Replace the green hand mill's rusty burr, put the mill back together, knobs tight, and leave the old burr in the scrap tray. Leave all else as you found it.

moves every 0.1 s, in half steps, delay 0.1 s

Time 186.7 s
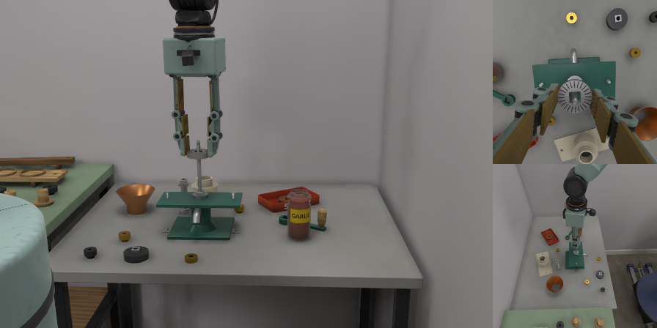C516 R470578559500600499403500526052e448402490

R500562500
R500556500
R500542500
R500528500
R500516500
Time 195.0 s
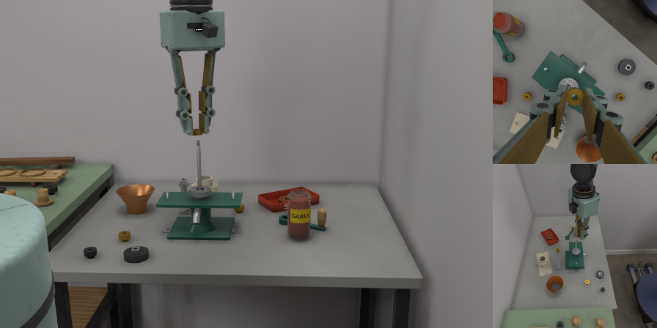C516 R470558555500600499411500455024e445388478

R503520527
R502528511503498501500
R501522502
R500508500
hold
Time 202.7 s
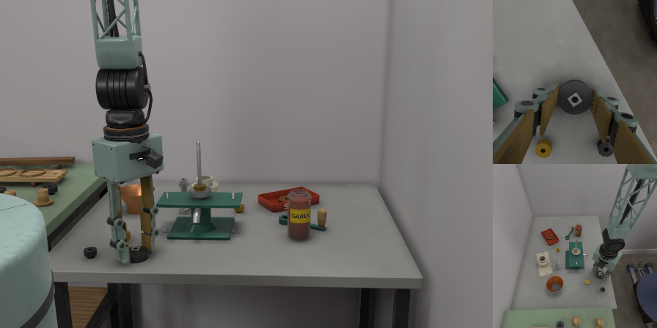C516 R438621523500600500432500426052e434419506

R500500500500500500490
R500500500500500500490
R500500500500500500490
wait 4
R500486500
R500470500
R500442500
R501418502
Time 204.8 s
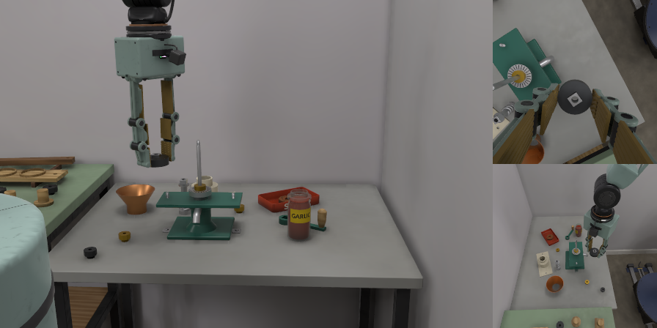C516 R452569539500600499432499426052e437385478

R564450566
R564458566
R557476559
R544498546
R524514527
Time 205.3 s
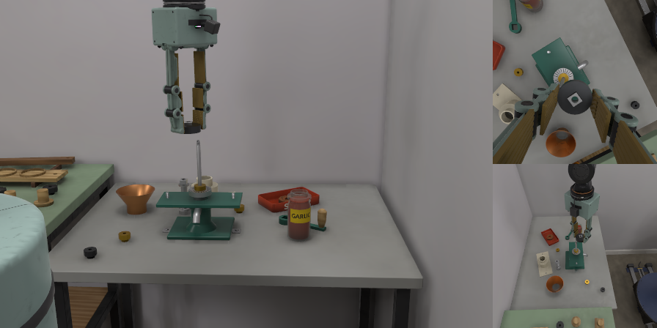C516 R468559556499600498432498426052e445389480

R509520511
R501516502
hold
hold
hold
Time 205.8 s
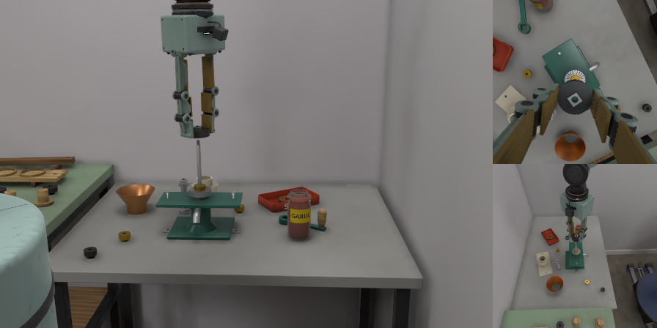C516 R470562559501600500432500426052e445391482

R500508500
R500516500
R500524500
R500524500
R500522500
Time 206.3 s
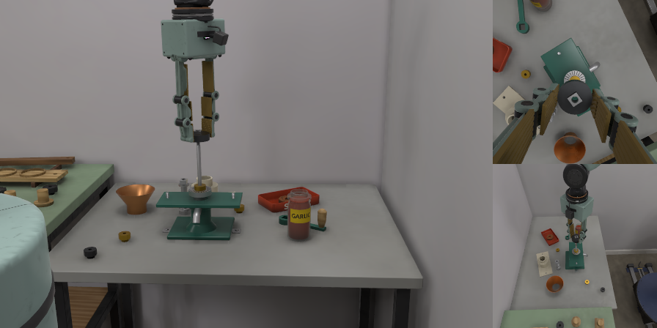C516 R470566558500600500432500426052e446394484

R500520500
R500514500
R500510500
R500504500
hold
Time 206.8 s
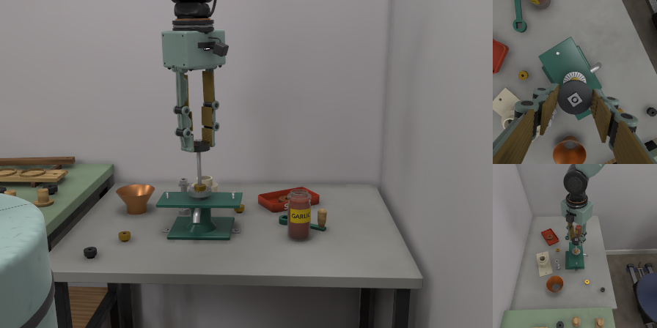C516 R470571559500600500432500426052e446396486

hold
R500508500
R500522500
R500540500
R500554500
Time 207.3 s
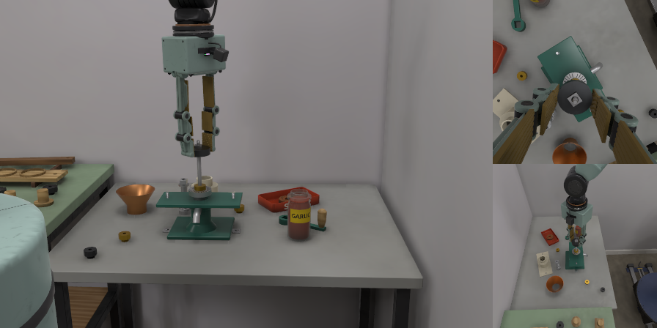C516 R470575559500600499432500426052e447399488

R500562500
R500562500
R502554499
R502546499
R500532500
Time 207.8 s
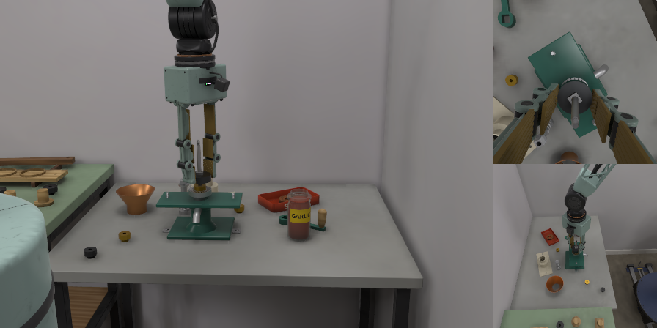C516 R470591559500600499432500426052e450409496

R500518500
R500508500
hold
hold
R500502500500500500514
hold
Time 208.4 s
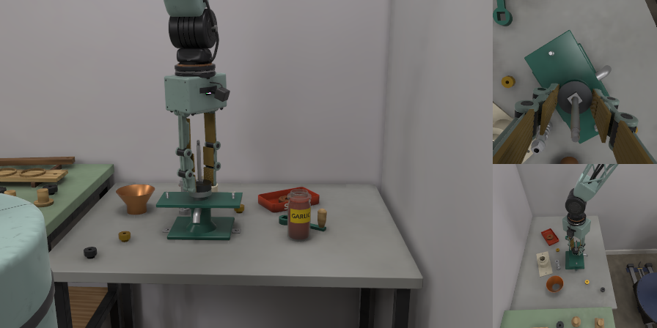C516 R470594559500600500432500426052e450411497

hold
hold
R500492500
R500482500
R499458498
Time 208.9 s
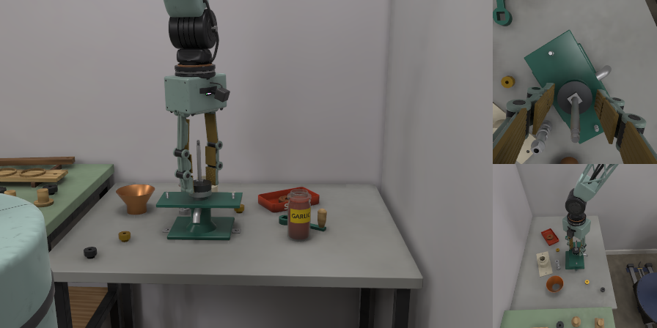C516 R470593559500600500432500426067e450410496

R499434498
R500412500
R500402500
R500402500498500501527
R500402500
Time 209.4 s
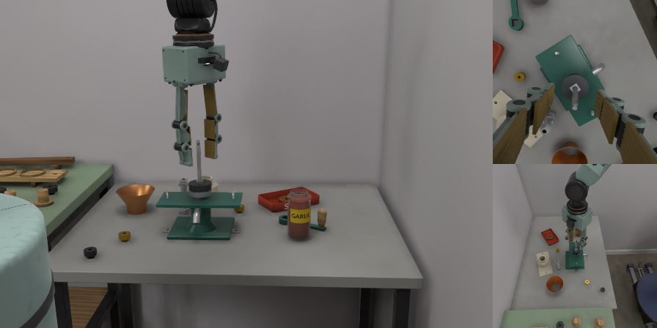C516 R470570558501600501432501426069e446395485

R500422512498496501500
R499450529498492501500
R499486550498484501500
R498518568498474501500
R500538574500468500500
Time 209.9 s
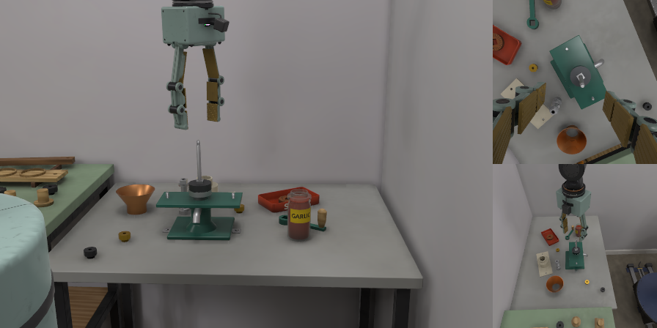C516 R470558566500600500439500420094e445394485

R499548572500466500500
R498550570502464499500
R499552569503464498500
R500554567504464500500
R500556567504464500500
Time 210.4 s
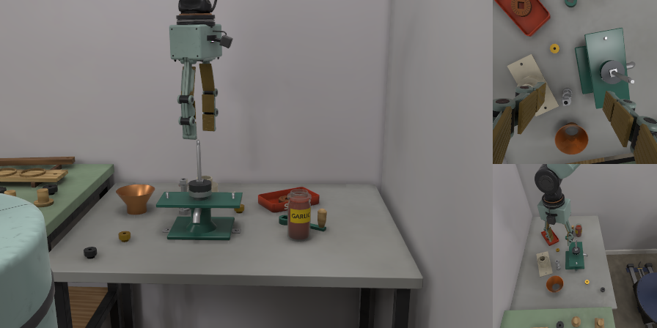C516 R469570585500600498468498405094e445413499

R498558568504466500500
R497556566504466500500
R499556565504464500500
R499560565504464500500
R499564562504468500500
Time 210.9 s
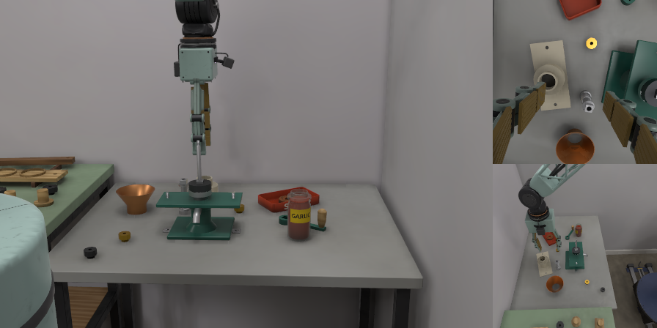C516 R469585602500600498501498400094e445434512

R501566557504472500500
R500558545504482500500
R500546526504492500500
R500526512
hold
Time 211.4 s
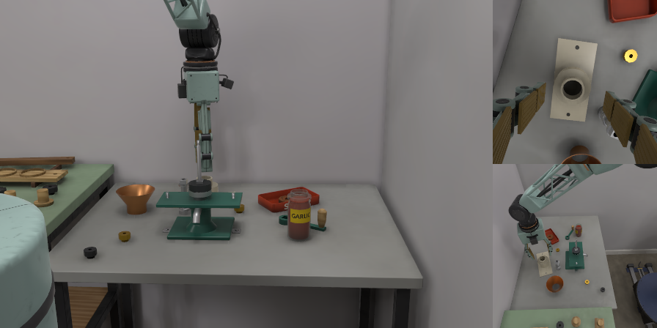C516 R469599613500600498519498402094e445451518

R498504501
hold
hold
hold
R500508500
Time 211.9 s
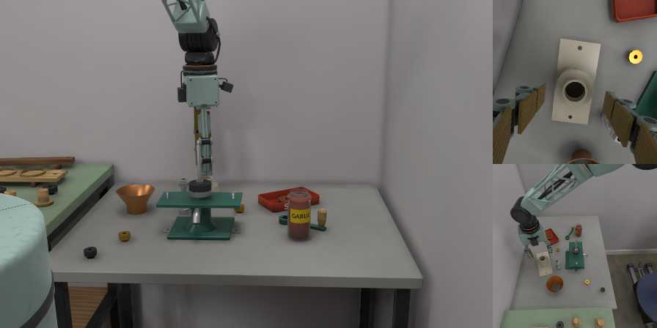C516 R469600614500600500518500402094e445450518

R500520500
R502540499
R502554499
R500560500
R500552500
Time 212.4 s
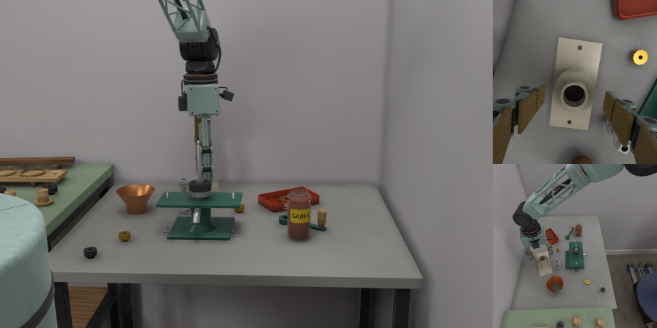C516 R469609613500600499518499402094e446458520

R501536502
R501520502
R500508500
R499504498
hold
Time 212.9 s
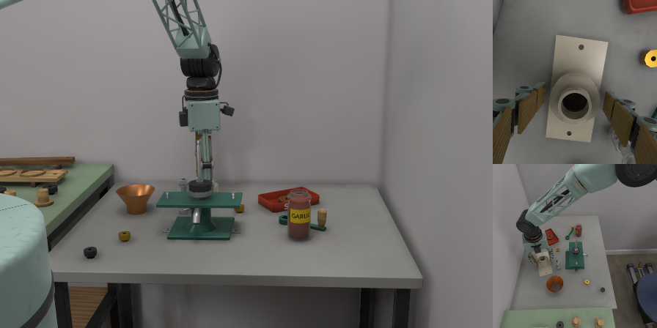C516 R469616613500600500518500402094e446461521

R500500500500498500460
R500500500500498500460
R500500500500500500460
hold
R500500500500500500460
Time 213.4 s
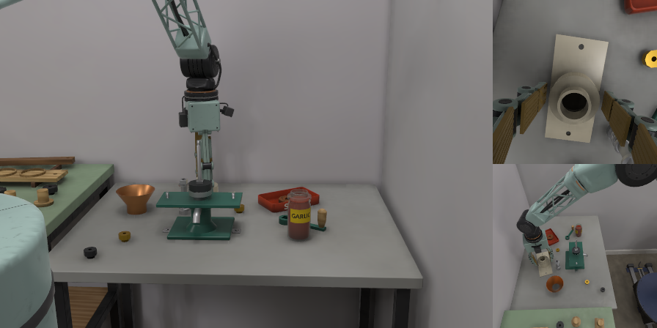C516 R469616613500600500519500402076e446461521

R500500500500500500460
R500500500500500500490
R500500500500500500490
R500500500500500500490
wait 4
R501488502
R500470500
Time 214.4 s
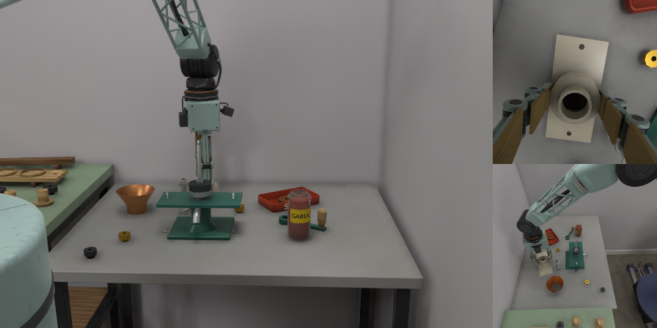C516 R469616614500600500519500402072e446461521

R500440500500502500500
R499414498
R499396491500506500500
R501392483498508501500
R501394471498510501500
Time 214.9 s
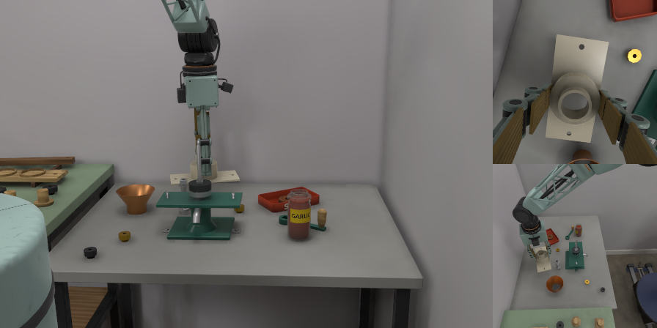C516 R469594612500600501515501401072e445443516

R501400461498510501500
R502406447497510499500
R501412438496510500500
R500422426496510500500
R502428418496510500500
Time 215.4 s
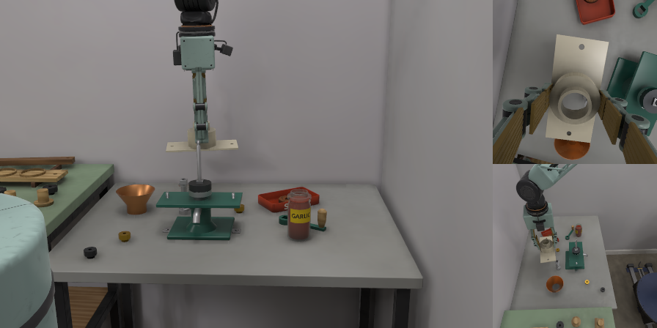C516 R469571597501600502505502400072e444417503

R501436412497510502500
R501442409495510503500
R502448406494510502500
R502452404494510502500
R502464406496508500500
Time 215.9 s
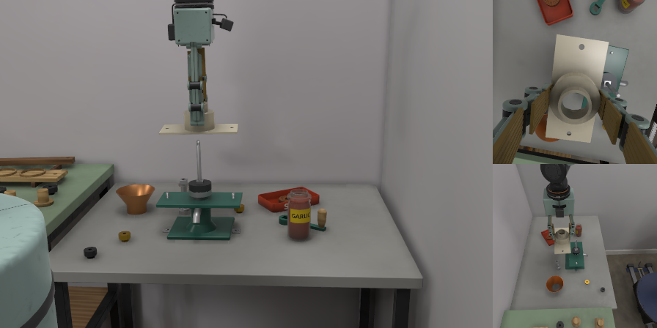C516 R470556573500600502496502400072e444394485

R502478413496506500500
R498504437
R501534464494502502500
R501568487
R502588496
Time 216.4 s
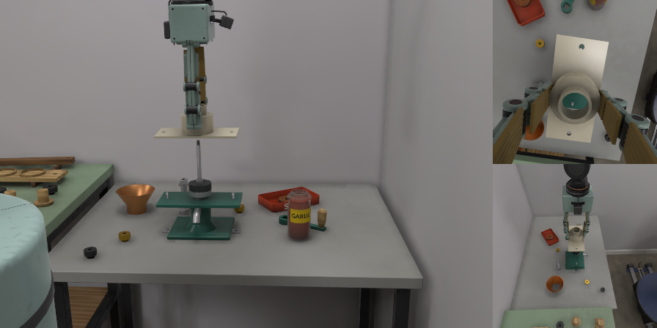C516 R470561559500600500493500400072e445391481

R500594500
R499586498
R499562498
R499536498
R500512500
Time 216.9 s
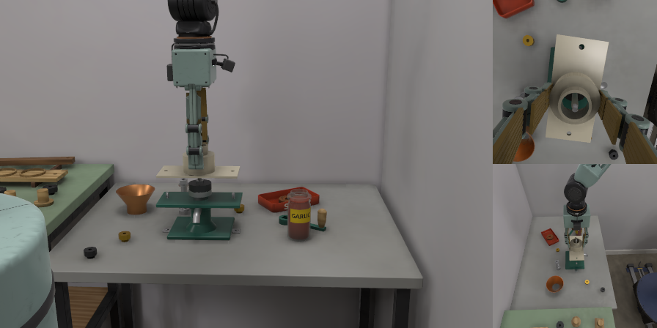C516 R470581558500600500493500400072e448402491

hold
hold
hold
R500510500
R502526499
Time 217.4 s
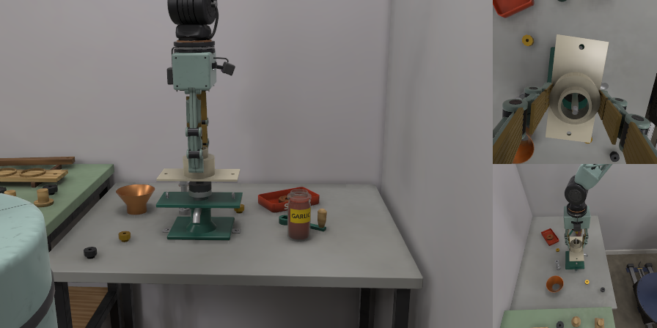C516 R470582558500600500493500400072e448403491

R503540501
R500542500
R500534500
R500524500
R499516498
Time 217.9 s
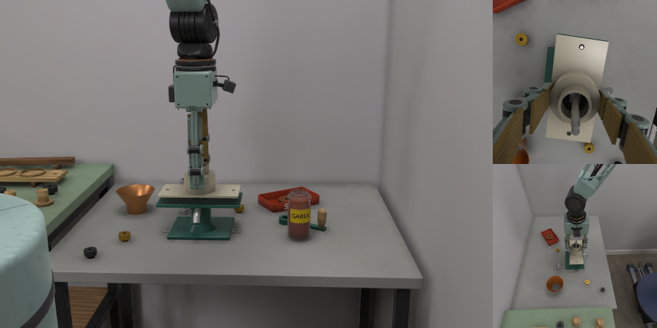C516 R470592559500600500493500400072e450410496

R499518498
R500512500
hold
hold
R500500500
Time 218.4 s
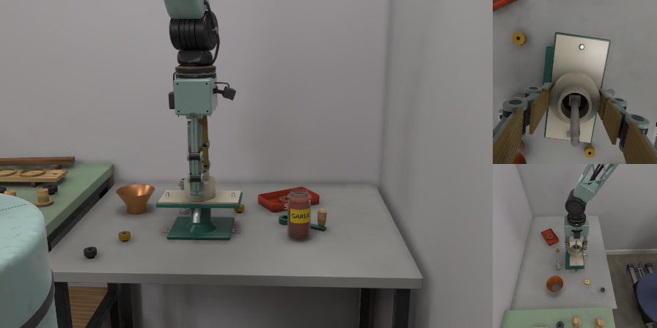C516 R470595559500600500493500400072e450412497

hold
hold
R500502500500500500514
hold
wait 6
R500492500
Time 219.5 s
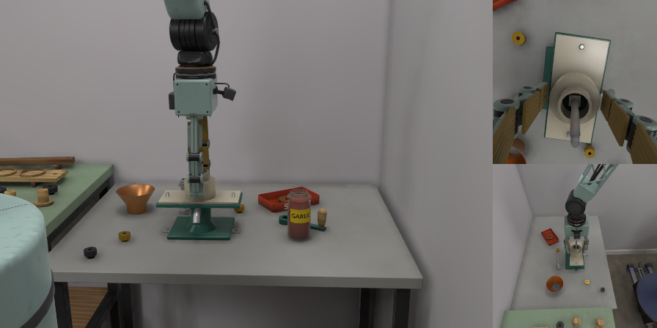C516 R470595559500600500493500400087e451412497

R500480500
R500458500
R500432500
R499412498
R500398500
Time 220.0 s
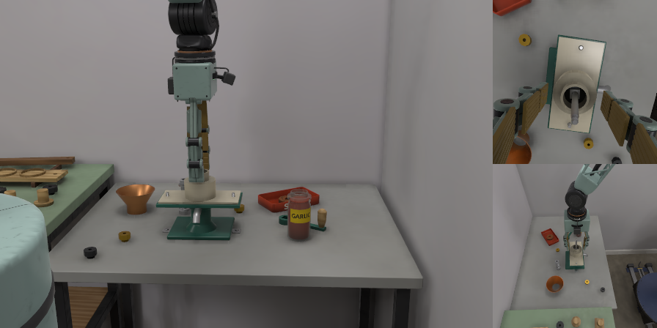C516 R470581559500600501493501400087e448402491

R500402500498500501460
R500410500498500501460
R492434498497500499460
R478464495497496499460
R461500492498488501467
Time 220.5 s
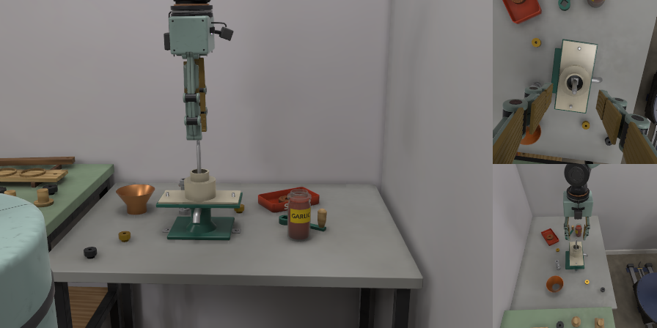C516 R467561558500600500495500400051e444390481

R448532486498478501500
R443552485500470500500
R443558485500466500500
R444556483500464500500
R446560487498464501500
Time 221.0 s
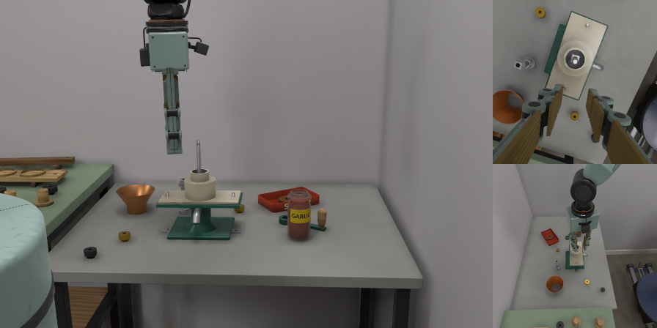C516 R454573554501600500521500402039e437393486

R446562487498464501500
R448562486501464502500
R447560484501466502500
R448562486501466502500
R449562487500464500500
